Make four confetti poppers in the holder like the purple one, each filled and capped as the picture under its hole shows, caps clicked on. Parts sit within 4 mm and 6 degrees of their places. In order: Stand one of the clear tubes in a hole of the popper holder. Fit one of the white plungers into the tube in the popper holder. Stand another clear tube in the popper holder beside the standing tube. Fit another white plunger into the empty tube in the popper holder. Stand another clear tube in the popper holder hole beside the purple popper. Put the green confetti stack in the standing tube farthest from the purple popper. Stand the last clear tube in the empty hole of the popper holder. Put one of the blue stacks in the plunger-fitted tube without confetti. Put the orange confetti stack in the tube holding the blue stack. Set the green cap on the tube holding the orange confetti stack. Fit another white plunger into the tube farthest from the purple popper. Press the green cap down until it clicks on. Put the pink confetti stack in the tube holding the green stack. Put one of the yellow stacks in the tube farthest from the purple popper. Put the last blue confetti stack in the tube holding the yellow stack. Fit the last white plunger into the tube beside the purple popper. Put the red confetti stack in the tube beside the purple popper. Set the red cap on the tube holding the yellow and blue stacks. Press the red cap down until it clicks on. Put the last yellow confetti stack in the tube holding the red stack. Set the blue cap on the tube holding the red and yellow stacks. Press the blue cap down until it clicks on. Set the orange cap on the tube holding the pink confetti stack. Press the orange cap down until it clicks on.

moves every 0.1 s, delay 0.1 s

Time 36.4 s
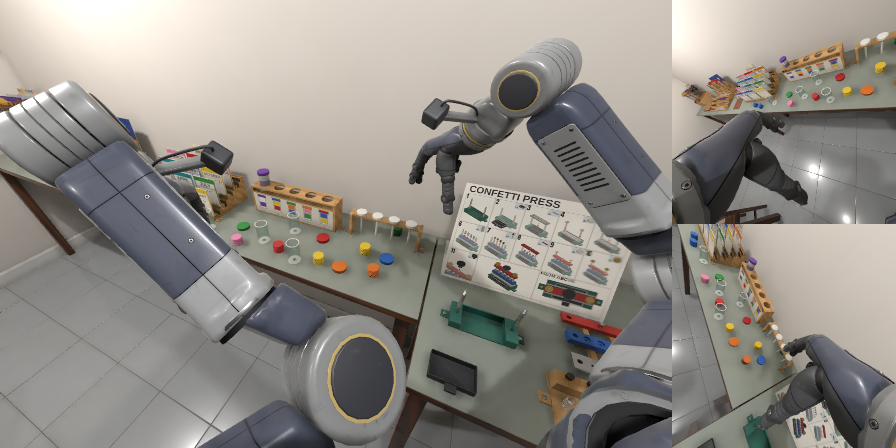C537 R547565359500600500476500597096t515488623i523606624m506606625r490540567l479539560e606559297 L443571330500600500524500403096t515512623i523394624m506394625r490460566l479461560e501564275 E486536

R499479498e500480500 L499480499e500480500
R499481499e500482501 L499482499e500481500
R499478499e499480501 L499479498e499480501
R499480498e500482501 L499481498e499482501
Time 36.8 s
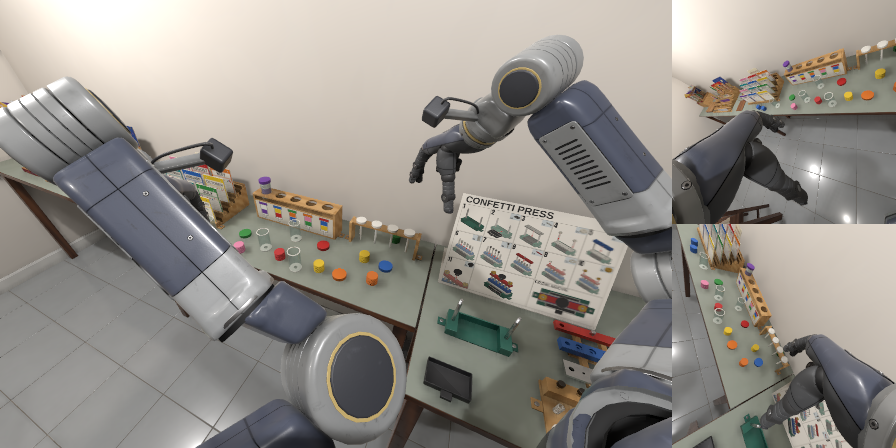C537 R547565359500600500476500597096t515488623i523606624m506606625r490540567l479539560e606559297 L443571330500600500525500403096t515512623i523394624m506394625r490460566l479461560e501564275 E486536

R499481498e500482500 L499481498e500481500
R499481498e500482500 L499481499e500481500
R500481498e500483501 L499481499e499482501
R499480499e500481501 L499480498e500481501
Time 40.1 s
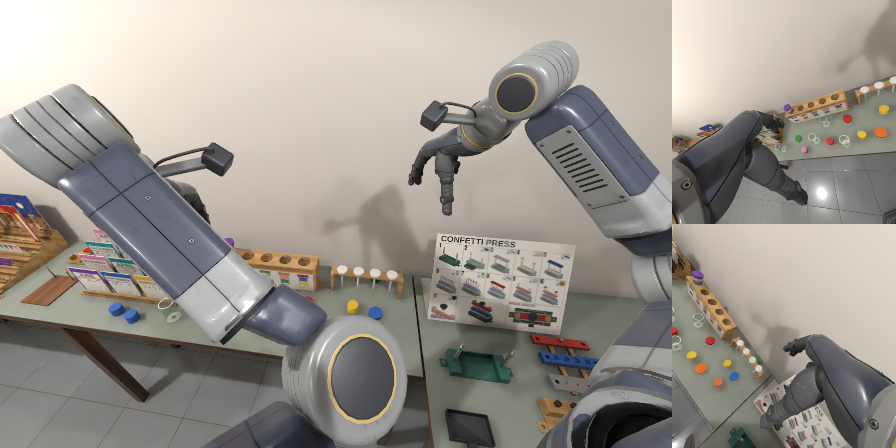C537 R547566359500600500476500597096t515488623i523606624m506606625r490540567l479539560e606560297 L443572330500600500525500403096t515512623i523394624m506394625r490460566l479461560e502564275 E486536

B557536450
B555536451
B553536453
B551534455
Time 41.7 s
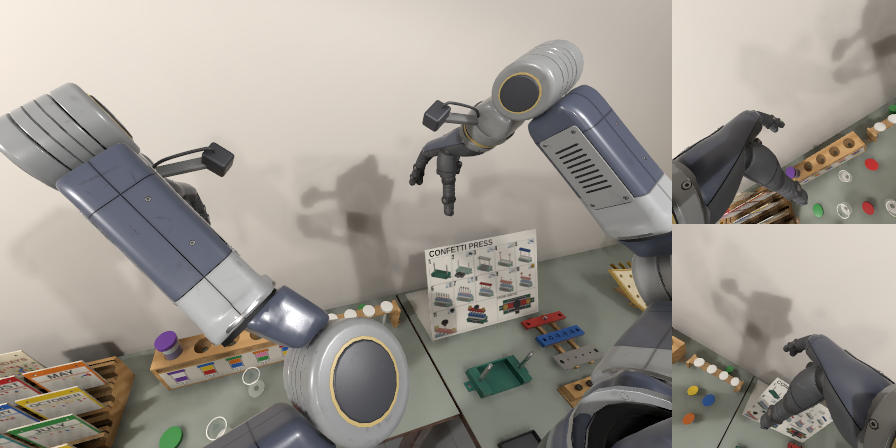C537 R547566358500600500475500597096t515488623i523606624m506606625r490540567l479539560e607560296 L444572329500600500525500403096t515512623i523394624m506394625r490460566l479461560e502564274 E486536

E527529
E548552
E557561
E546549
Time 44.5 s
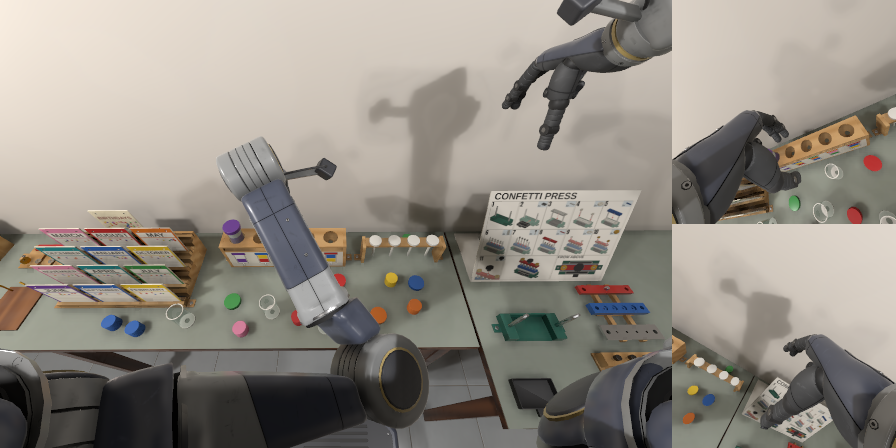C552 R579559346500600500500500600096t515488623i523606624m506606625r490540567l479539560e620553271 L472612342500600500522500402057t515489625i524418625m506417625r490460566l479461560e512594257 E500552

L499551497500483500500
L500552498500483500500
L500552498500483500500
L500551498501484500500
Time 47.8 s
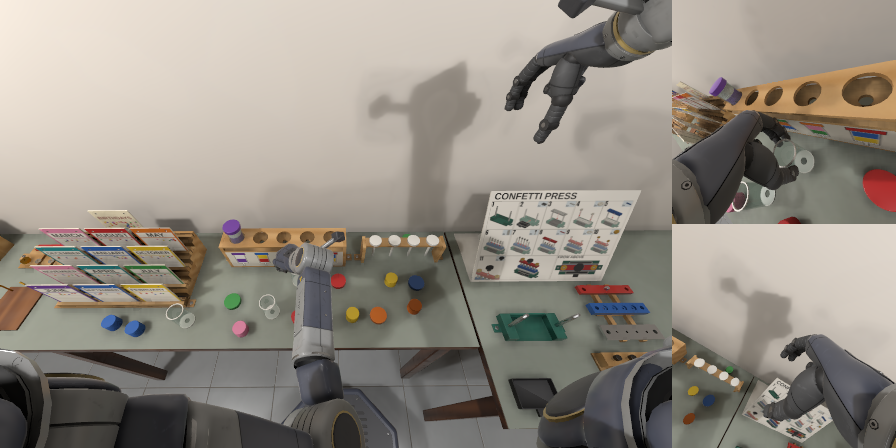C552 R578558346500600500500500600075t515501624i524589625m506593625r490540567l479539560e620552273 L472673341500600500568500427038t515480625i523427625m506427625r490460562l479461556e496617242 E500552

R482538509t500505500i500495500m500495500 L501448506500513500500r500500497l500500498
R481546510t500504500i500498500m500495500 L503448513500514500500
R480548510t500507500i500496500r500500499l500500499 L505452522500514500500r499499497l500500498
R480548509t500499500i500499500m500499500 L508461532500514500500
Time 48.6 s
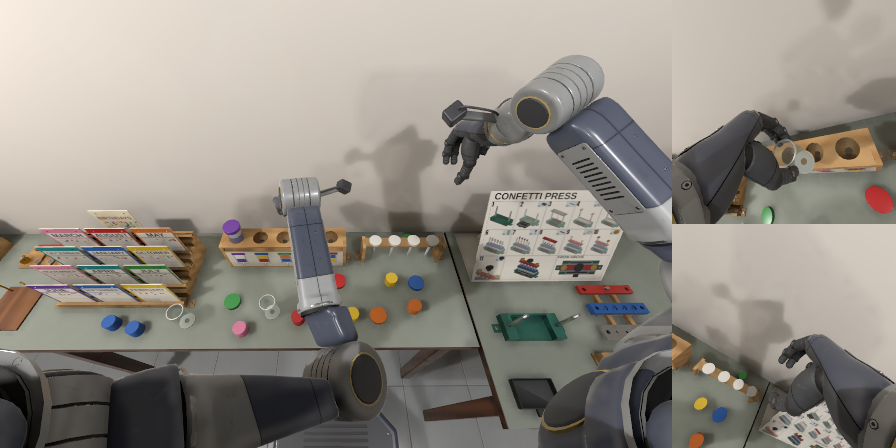C552 R562595355500600500500500600046t515517624i524578625m506578625r490540566l479539559e615573279 L477639360500600499536500407037t515480624i524428626m507428625r490459557l479460552e503606261 E500552

R481547508 L501506503501502500500r500498499l500499499
R481547508
R483548508 L499501498
R485549507
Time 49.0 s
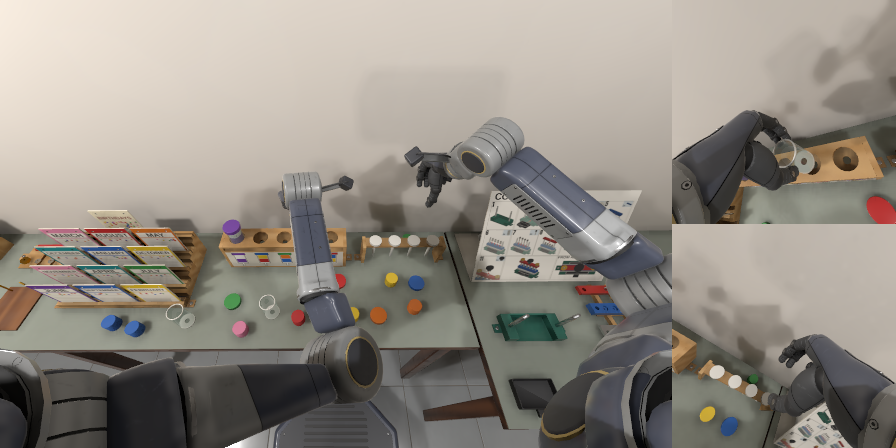C552 R554616360500600500500500600051t515514624i524580625m506579625r490540566l478539560e610585281 L479641364500600500532500405037t515480624i524428626m507428625r490457556l478459551e502605264 E500552

R487550506
R489551505
R492550503
R494547501501499500500
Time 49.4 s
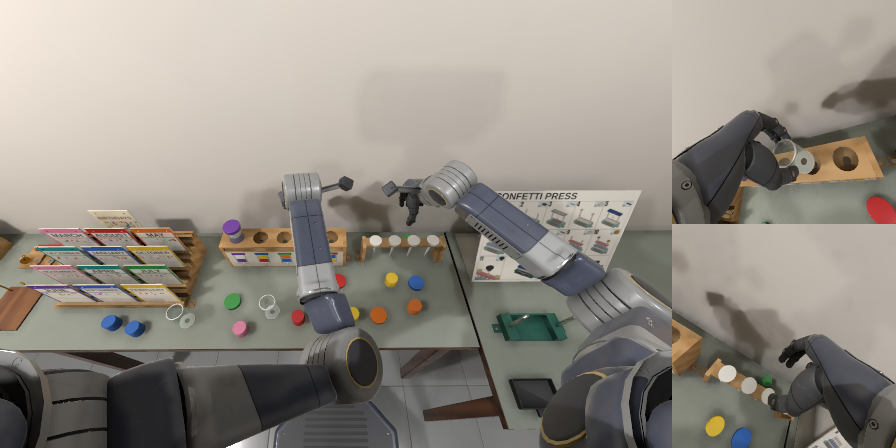C552 R549639363500600499500501600051t515514624i524580625m506579625r490540566l478539560e604597280 L479641364500600500532500405037t515480624i524428626m507428625r490457556l478459551e502606264 E500552

R497541500
R499529499
R499517498
R499507499
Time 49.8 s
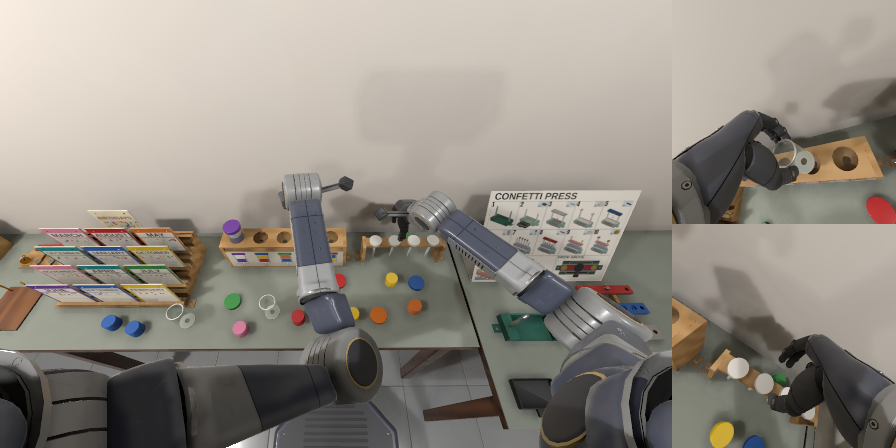C552 R547657364500600500499500600051t515514624i524580625m506579625r490540566l478539560e599605277 L479641364500600500532500405037t515480624i524428626m507428625r490457556l478459551e502606264 E500552

hold
hold
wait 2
R500499499
hold
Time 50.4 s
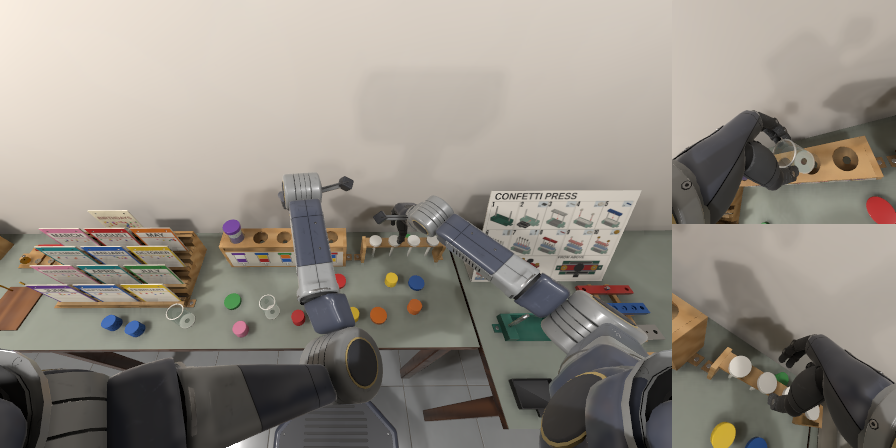C552 R547659364500600500499500600051t515514624i524580625m506579625r490540566l478539560e599606276 L479641364500600500532500405037t515480624i524428626m507428625r490457556l478459551e502606264 E500552

hold
hold
R499501499 L499502499501500499500
R498505499 L499506498502500499500
R498514498 L498510497502500499500
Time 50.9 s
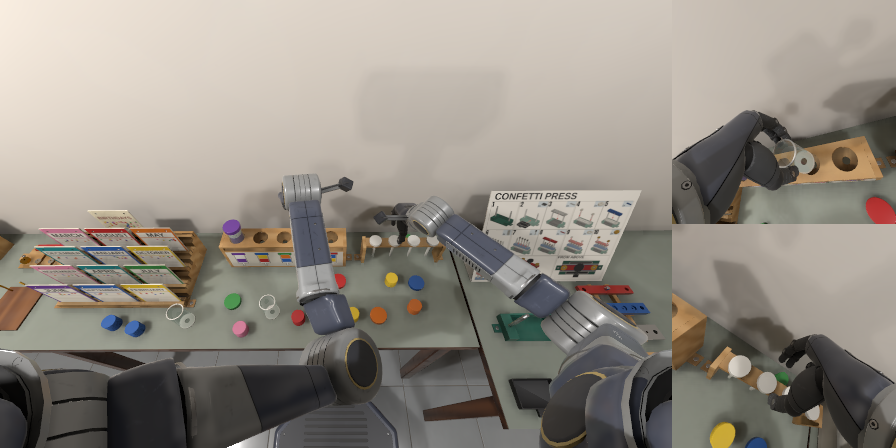C552 R547660364500600500499500600051t515514624i524580625m506579625r490540566l478539560e599607276 L479642364501600501532500405037t515480624i524428626m507428625r490457556l478459551e502606264 E500552

R499525498t500501500i500499500m500499500 L498513498502500499500
R499525499t500505500i500495500m500495500 L499515498
R499516499 L499516498
R499507499t500505500i500495500m500495500 L499515499
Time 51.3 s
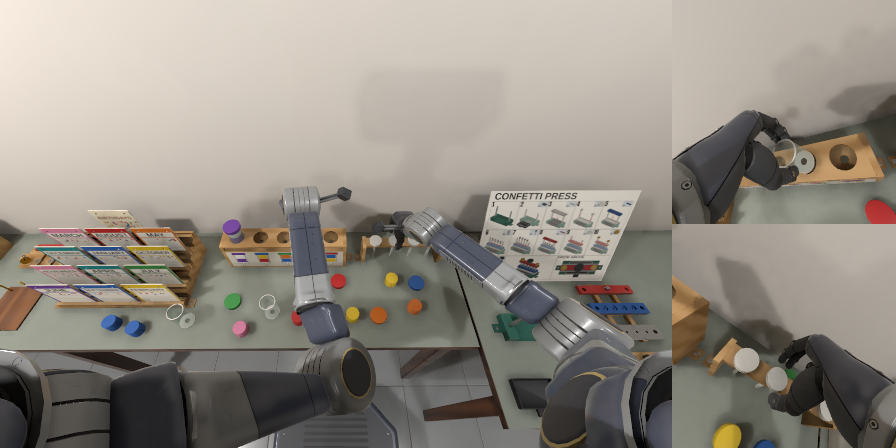C552 R547670364500600500499500600046t515516624i524577625m506576625r490540566l478539560e596610275 L479648363501600503532502405037t515480624i524428626m507428625r490457556l478459551e500609261 E500552

Rt500504500i500495500m500495500 L499514499
Rt500504500i500495500m500495500 L499510499
Rt500504500i500495500m500495500 L499506499
Rt500504500i500495500m500495500
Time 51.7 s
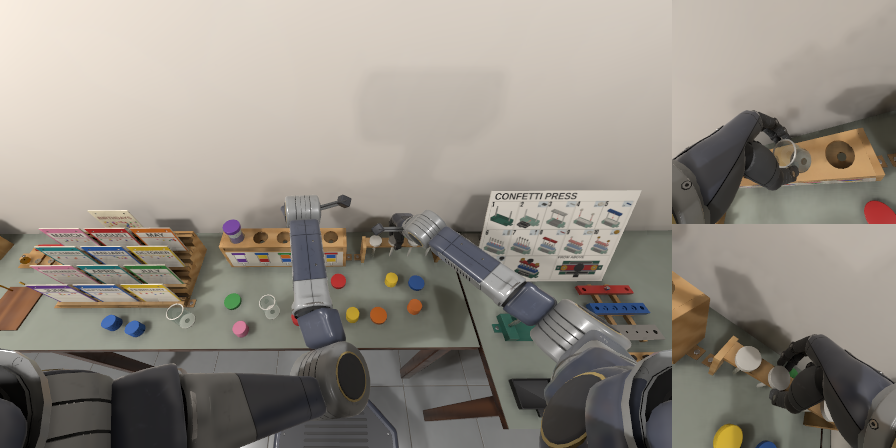C552 R547671364500600500499500600035t515521625i524571625m506570625r490540566l478539560e595611274 L479653363502600503532502405037t515480624i524428626m507428625r490457556l478459551e498612260 E500552

Rt500501500i500499500m500499500
Rt500506499i499498499m500498499l501500499
Rt501512498i499495499m500495498r500500497l501500497
Rt501515496i499493498m500493497 Lm499507498
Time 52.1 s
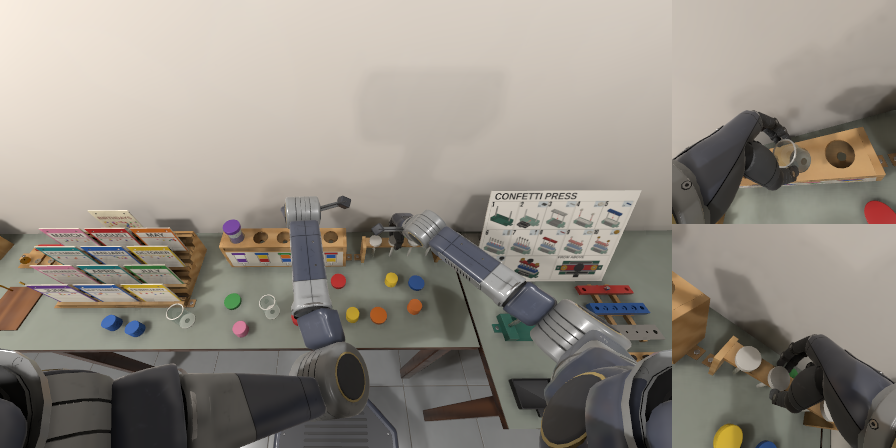C552 R547671364500600500499500600033t515521625i524570625m506569625r490540566l479539559e595611274 L479654363502600503532502405037t515480624i524428626m507428625r490457556l478459551e498612260 E500552

R499497499t501514497r500500497l501500497 Lt500493499i500503499m500503499
R499494498t501515497i499491498m500492498r500500497l501501497 Lt500501500i500499500m501500500
R499483498 L499498499t500502500i500498500m501498500
R499470499r500500497l500500498 Lt500503500i500497500m500497500
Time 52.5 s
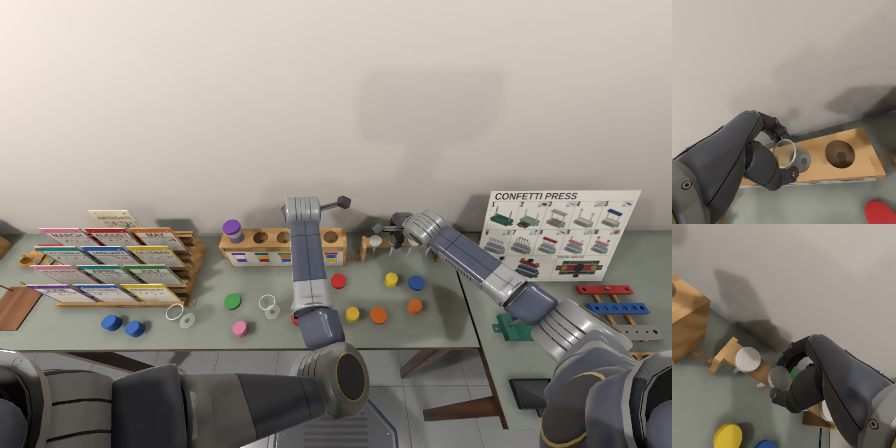C552 R547669363500600500499500600031t515523624i524569625m506568625r490540562l479539555e596610274 L479654363502600503532502405040t515482625i524427625m507427625r490457556l478459551e498612260 E500552

R499459499r500501497l500500498e509485509 L499496499t500503500i500496500m500496500
R499452499e510481512 L499493498t500502500i500496500m500496500r500502502l500501501
R493451499e505481516 L498486496500502500500t500506500i500493500m500493500r500501504l500501503
R482454499i499493499r500501498l500501498e498482521 L496477493500503500500r500502507l501502507
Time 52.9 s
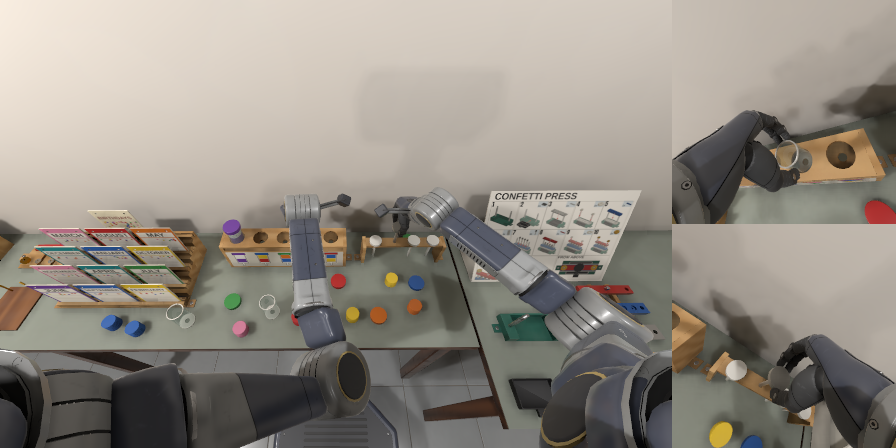C552 R547650364500600501500499600031t515522624i524569625m506568625r490541559l479540553e599605277 L479652363501600503532502405047t515485625i524422626m507422625r490458557l478459551e498611260 E500552

R469461499e490484527 L490478483500504500500t500504500m499496500
R458470499e481487531 L482488469500506500500r500500504l501500503
R452477498i499492498r499501499l500501499e474488532 L476501458499507500500r500500502l500500502
R449481498e469488531 L474510454499507500500r500500502l500500502
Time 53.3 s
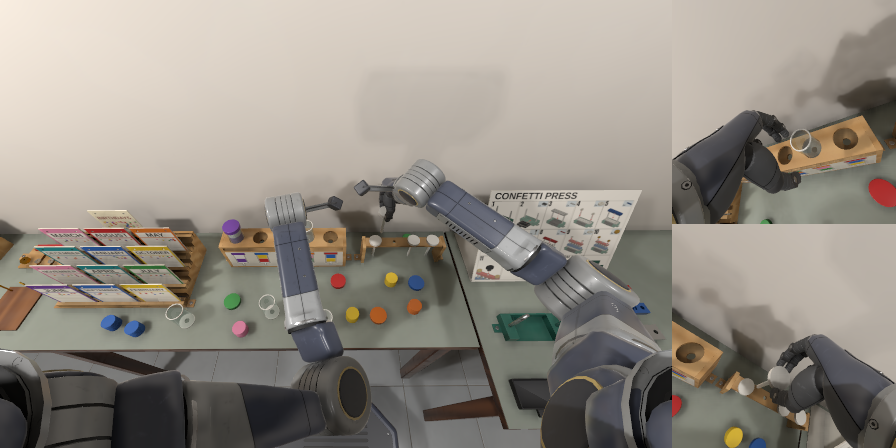C552 R532635364500600500499500600031t515522624i524569626m506568626r490541557l478541551e596598287 L473644353501600503525502403057t515489625i524418626m506417625r490459563l479461557e498613256 E500552

R449483499e466489529 L475515453499508500500
R449485499e463488527 L475517454499508500500r500500502
R450486499e462488524 L476519456498508500500r500501501e468518461
R453486499e461487521 L477519460499508501500e487505466
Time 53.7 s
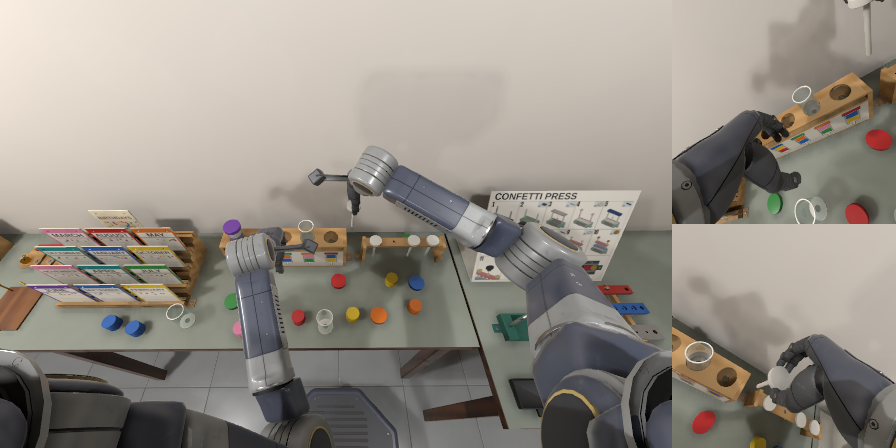C552 R510628364500600500499500600031t515522625i524569626m506568626r490542556l478541551e582593300 L463651334501600502513502401057t515490625i524418626m506417625r490459566l479461559e486624239 E500552

R453486499e460487518 L479523463499507501500e513490474
R452486499e457486516 L483529466499506500500e527481484
R455491499e458487511 L487529474499505500500e526482495
R461500499 L493523485499503501500e518487504
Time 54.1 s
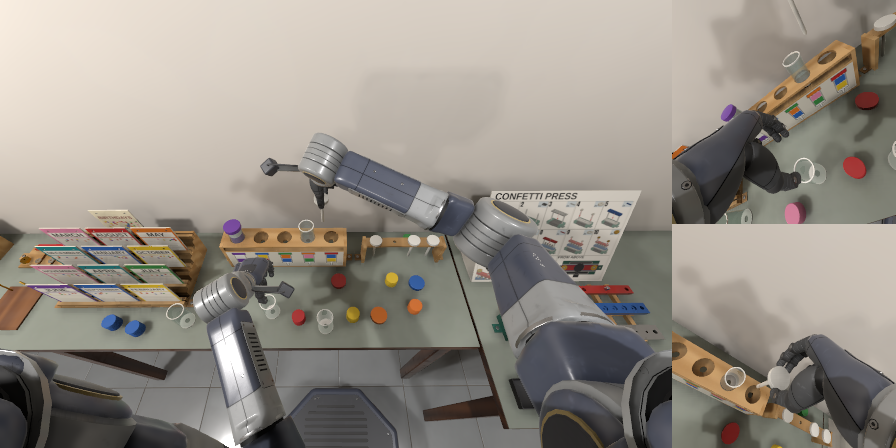C552 R489622364500600500500500600031t515522625i524569626m506568626r490542556l478541551e564587309 L455662319501600501503501400057t515490625i524418626m506417625r490460566l479461559e489621226 E500552

R472506499 L497515494e512492507
R487507499 L499508498e508495508
R497505499 Le505497506
hold
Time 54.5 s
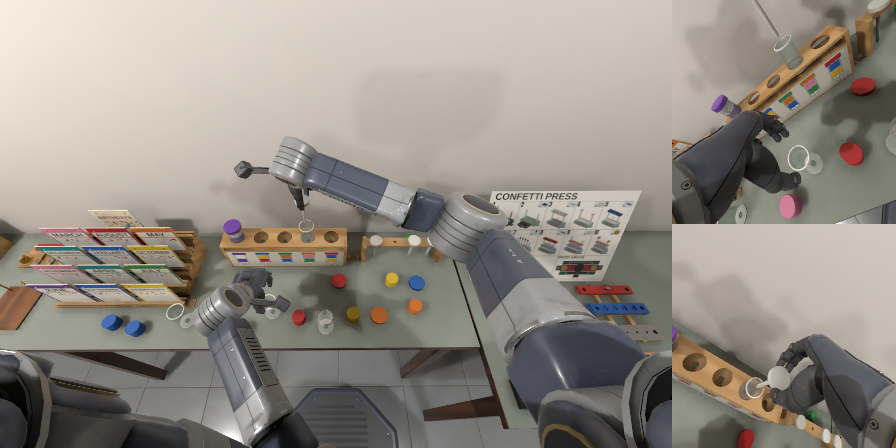C552 R479625364500600500500500600031t515522625i524569626m506568626r490542556l478541551e554585310 L453668316500600500501500400057t515490625i524418626m506417625r490460566l479461559e496617228 E500552

R501500498
hold
hold
hold
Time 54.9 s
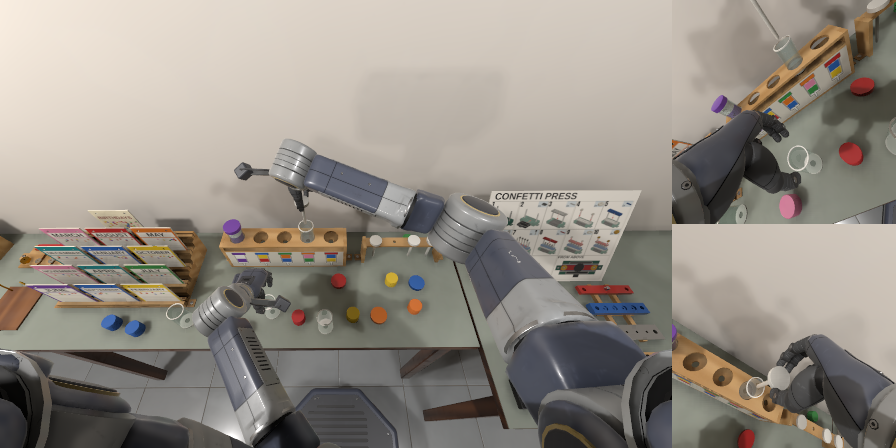C552 R479625364500600500499500600031t515522625i524569626m506568626r490542556l478541551e553586310 L453668317500600500501500400057t515490625i524418626m506417625r490460566l479461559e496616228 E500552

hold
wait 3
R500501499 L500501499
R501504500 L501505499
R501511500 L501512499
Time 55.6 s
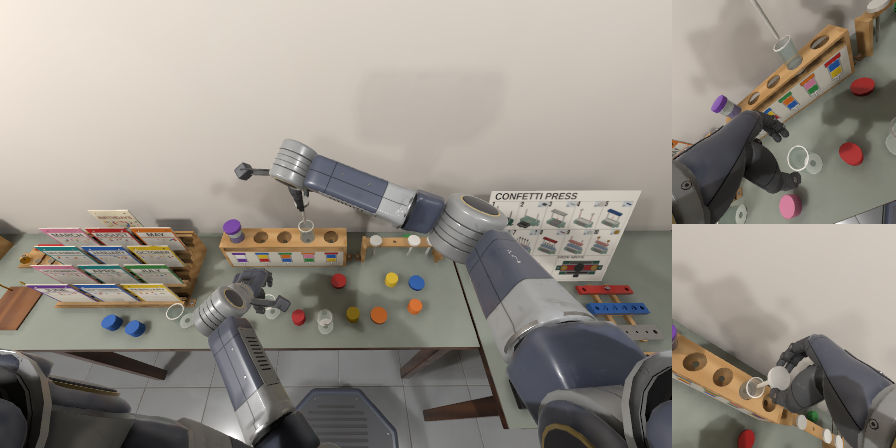C552 R479625364500600500499500600031t515522625i524569626m506568626r490542556l478541551e553586310 L453668317500600500501500400057t515490625i524418626m506417625r490460566l479461559e496616228 E500552

R502524500 L502522499
R501534499 L501525499t500495500i500505500m500505500
R501537499 L500519499
R500535499 L500510499i500505500m500505500
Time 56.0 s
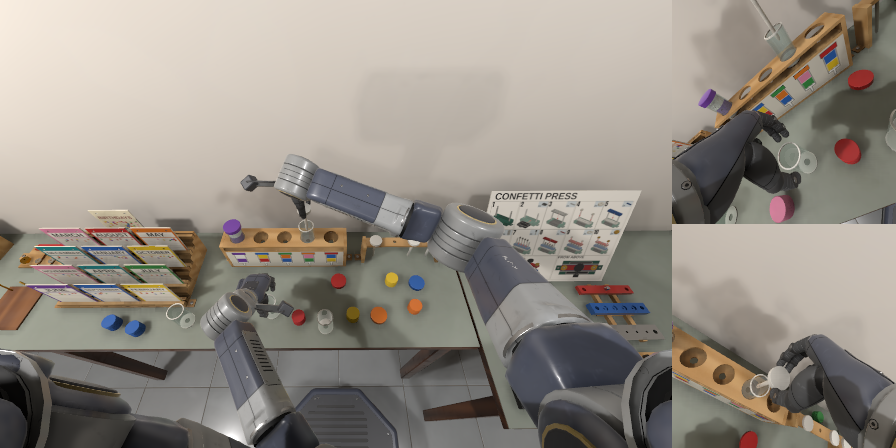C552 R480635364500600500499500600031t515522625i524569626m506568626r490542556l478541551e553591308 L454677317500600500501500400055t515489625i524418626m506418625r490460566l479461559e495617228 E500552

R500528499 Lt500496500i500505500m500505500
R501519499 Lt500496500i500505500m500505500
R500511498 Lt500496500i500506500m500505500
R500506498 Lt500496500i500506500m500505500
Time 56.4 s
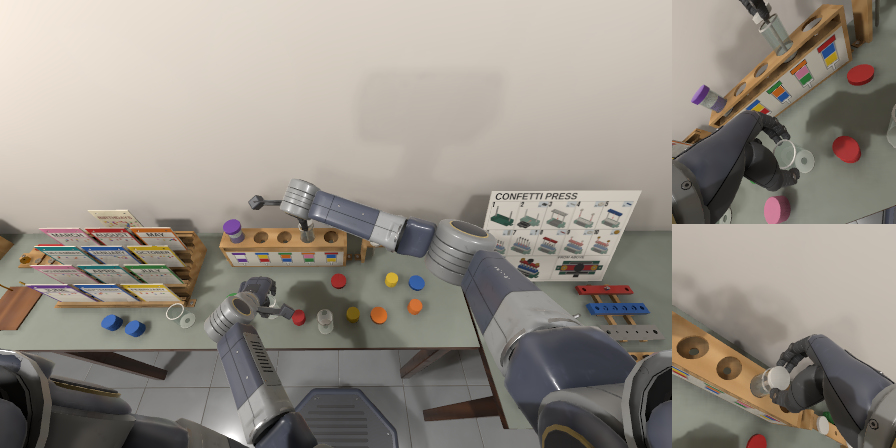C552 R480648364500600500499500600031t515522625i524569626m506568626r490542556l478541551e553596305 L454679317500600500501500400043t515483625i524426626m506425625r490460566l479461559e495617228 E500552

Lt500501500i500506500m500505500
R500500499 L500500499t500496499i499502499m500501499
Lt501490499i499504499m500503499r500499498l500500498
Lt501483497i499505498m500505498r500500497l501500497
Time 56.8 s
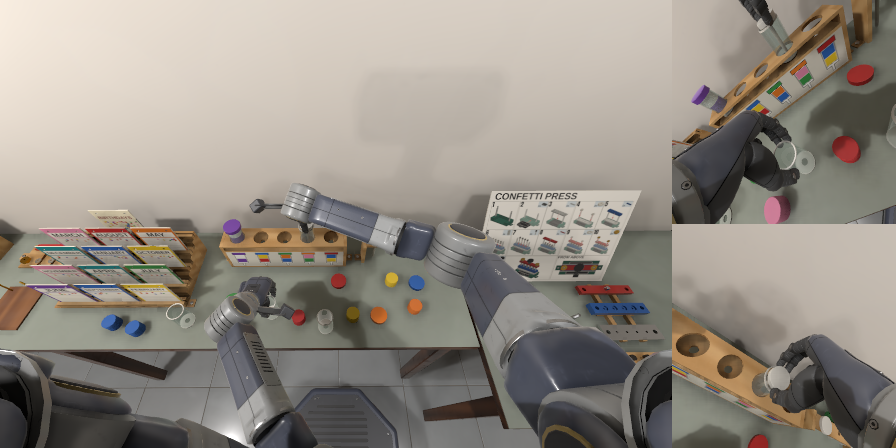C552 R480650364500600500499500600031t515522625i524569626m506568625r490542556l478541551e553597305 L454679317500600500501500400039t515484625i524430626m506429625r490460566l479461559e495617228 E500552

Rt500509498i499496499m500496498
R500499499t500502500i500499500m500499500 Lt501484497i499508498m500507498r500500497l501499497
Rt500499500i500501500m500501500 Lr500500497
R500498499t500498500i500502500m500502500 Ll500500498
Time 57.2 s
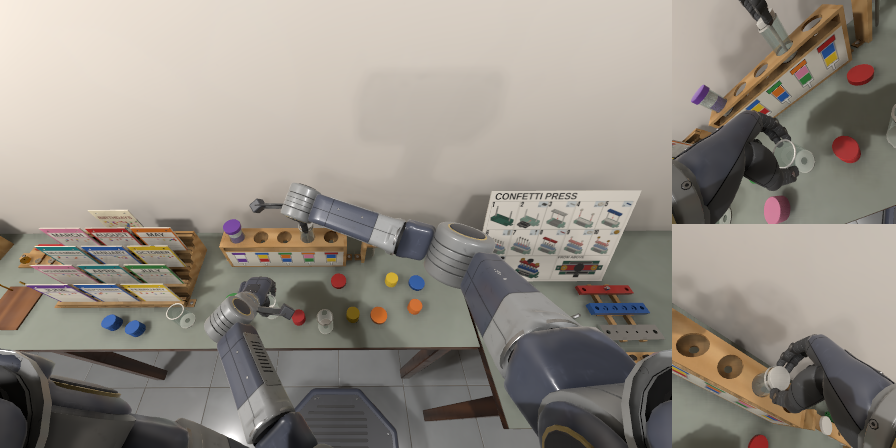C552 R480649364500600500499500600032t515522625i524569626m506568625r490542556l478541551e553597305 L454679317500600500501500400037t515481624i524429625m506428625r490460563l479461556e495617228 E500552

R500496499t500497500i500504500m500504500 L500498499r500500497l500500498
R500493499t500494500i500507500m500508500r500499501l500499501 L500495499
R504488499r500498503l501498502 L501487500r500499497l500499498
R514480499500501500500t500495500i500506500m500507500r500499506l501498505 L501473504
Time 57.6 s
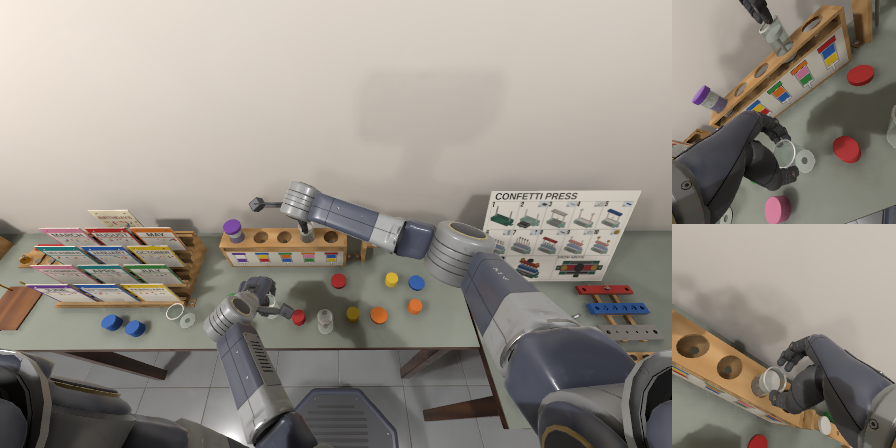C552 R480648364500600500499500600041t515518625i524574626m506573626r490542556l478541551e553596305 L454678317500600500501500400037t515481624i524429625m506428625r491460559l479460553e495617228 E500552

R527477499t500498500l500500504 L502461510
R541484499500501500500r500500503l500500503 L504457520r499499499l500499499
R551494499r500500502l500500502 L506458530
R555501500500501500500r500500502 L506463538
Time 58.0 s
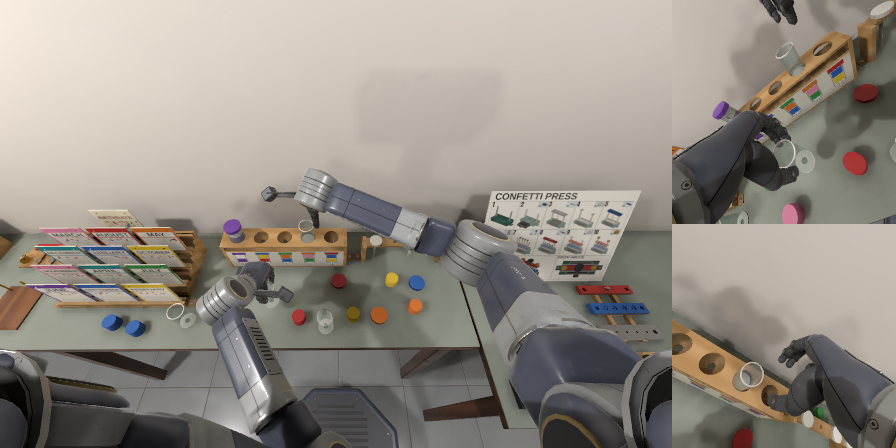C552 R491640364500600500501500600051t515514625i524579626m506580626r490541562l478540556e563597305 L455663322500600500501500400037t515481624i524429625m506428625r490459557l479459552e496617233 E500552

R555504500500502499500r500500502l501500502 L507467542r500499499
R554506499r500500502 L508470544
R553506498499501500500r500500502l501500502 L508471546
R554506498499501500500 L507472546
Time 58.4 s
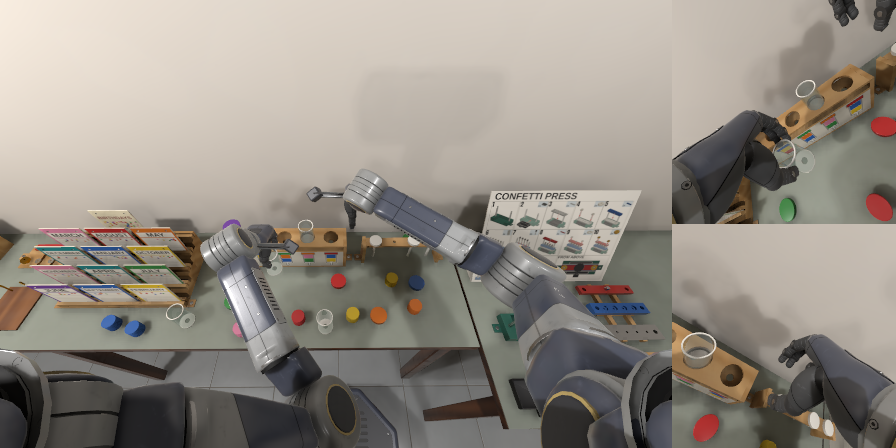C552 R515642364500600501503499600051t515514625i524580626m506580626r490540564l479539558e580602295 L458649340500600499501499400037t515481624i524429625m506428625r490458556l478458551e495617251 E500552

R554506499500502500500 L506476544
R554506499 L506486539
R553505499500501499500 L504496529
R553506499500501499500 L502503515
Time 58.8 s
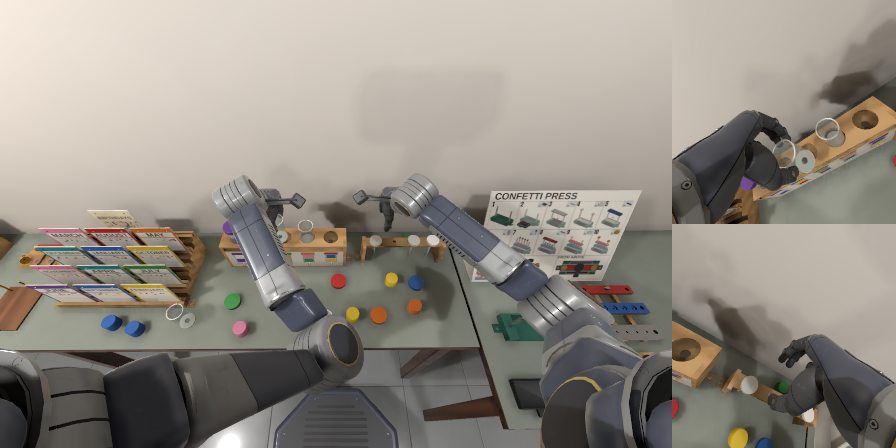C552 R539645364500600500505500600051t515514625i524580626m506580626r490540566l479539559e593607282 L461639359500600499501499400037t515481624i524429625m506428625r490458556l478458551e496609270 E500552

R553507499500502500500 L501505504
R553509499
R550513499500501500500
R543520499
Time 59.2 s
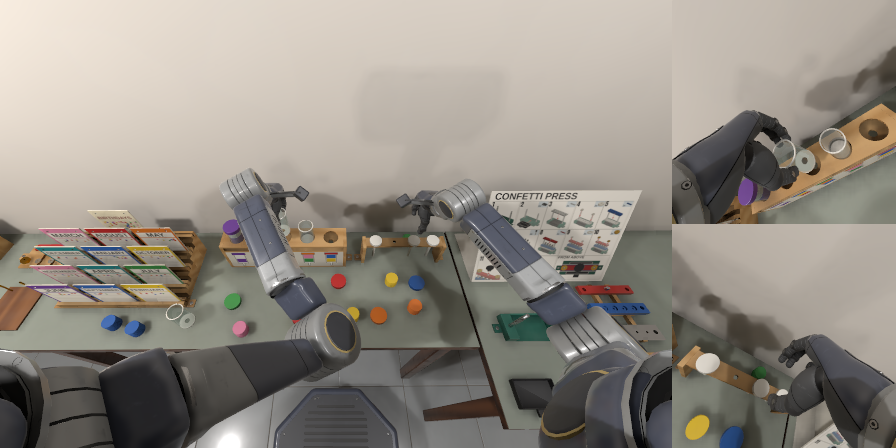C552 R563648364500600500507500600051t515514625i524580626m506580626r490540566l479539559e601609270 L461641364500600500501500400037t515481624i524429625m506428625r490458556l478458551e495608272 E500552

R531523499500501499500
R516520499
R505513499
R500506499
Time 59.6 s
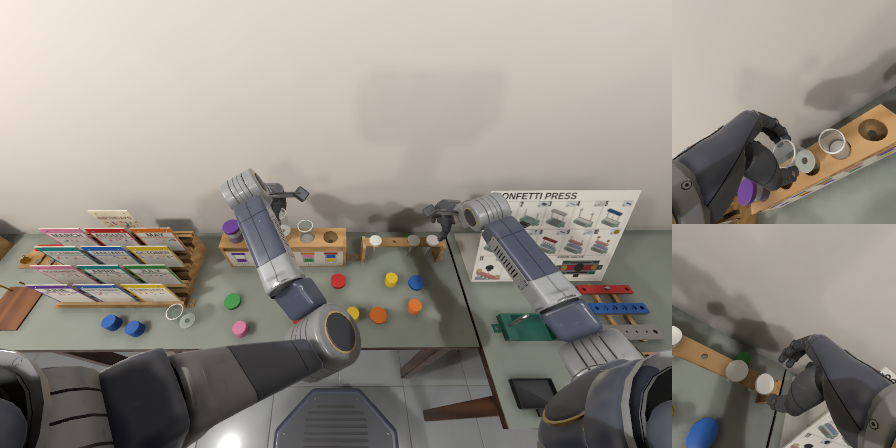C552 R577657364500600500508500600051t515514625i524580626m506580626r490540566l479539559e601611263 L461641364500600500501500400037t515481624i524429625m506428625r490458556l478458551e495608272 E500552

hold
hold
hold
hold
hold
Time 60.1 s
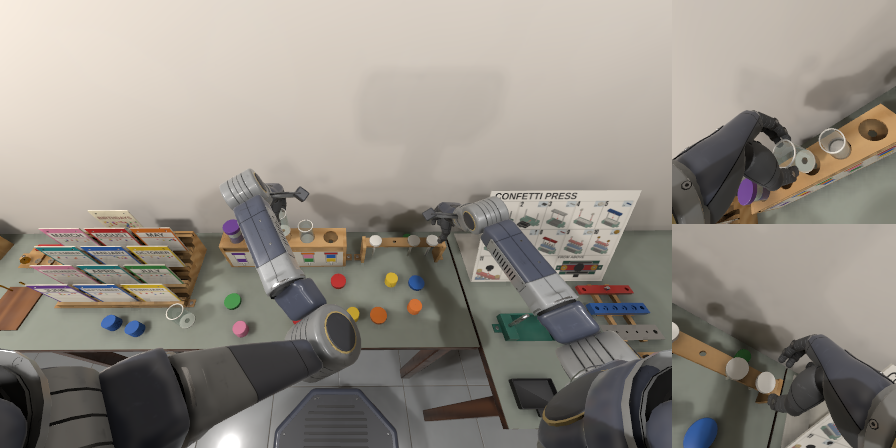C552 R578659364501600500508500600051t515514625i524580626m506580626r490540566l479539559e601612263 L461641364500600500501500400037t515481624i524429625m506428625r490458556l478458551e495608272 E500552

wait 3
R499502498 L498503498
R498506498 L498507498
R497515498 L498511498
R497525499t500502500i500498500m500498500 L498514498
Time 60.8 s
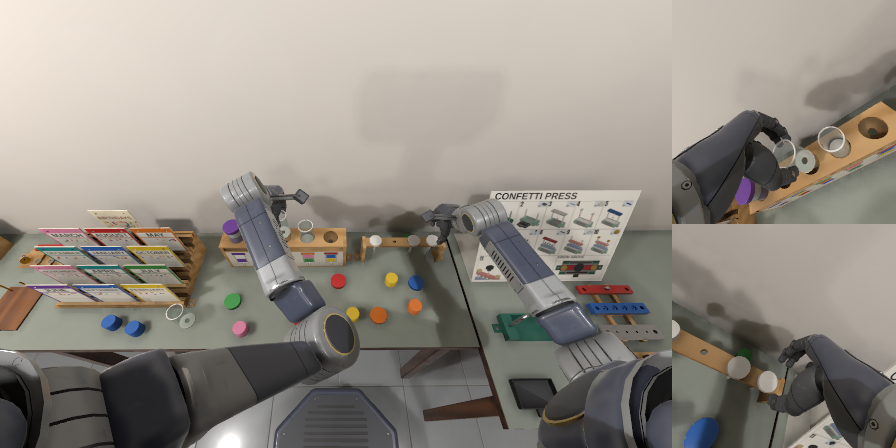C552 R577661364501600500508500600051t515514625i524580626m506580626r490540566l479539559e601613263 L461643364500600500501500400037t515481624i524429625m506428625r490458556l478458551e495609272 E500552

R498524499t500505500i500495500m500494500 L498516498
R499515499t500505500i500495500 L498516499
R499507498t500505500i500494500m500494500 L499515499
Rt500505500i500494500m500494500 L499514498
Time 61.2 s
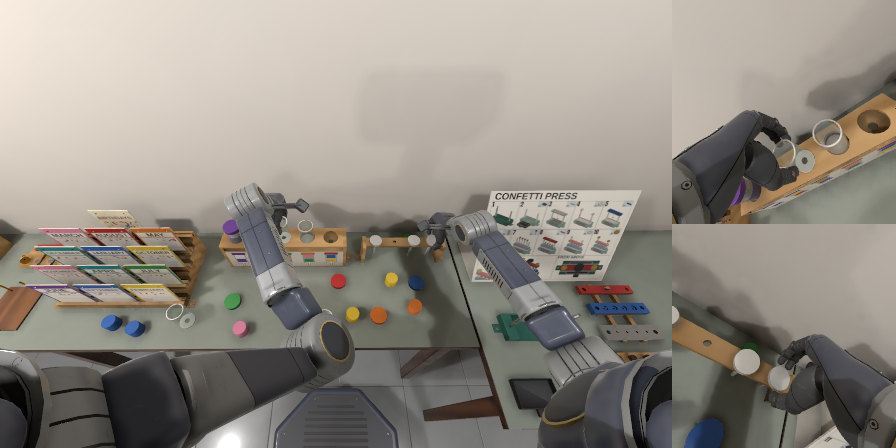C552 R577670364500600500508500600042t515518625i524575626m506574626r490540566l479539559e598615262 L461650363500600500501500400037t515481624i524429625m506428625r490458556l478458551e493612270 E500552

R499499499t500505500i500494500m500494500 L500510498
Rt500505500i500494500m500494500 L500505499
Rt500501499i500498499m500498499 L499502499
Rt500507498i499496498m500497498r500500499l500500499
